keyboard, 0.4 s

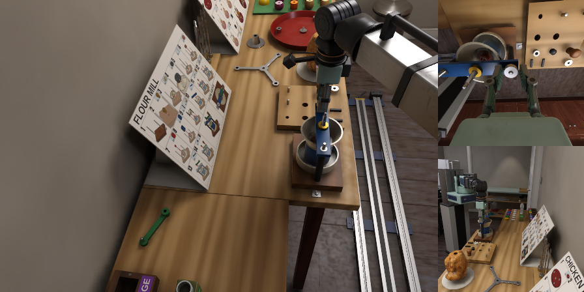R 205 603 637, 0 100 0, 18 0 98, 34. Camera 779, -8 76 64, 99 11 0

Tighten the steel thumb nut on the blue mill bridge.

> q48 l1
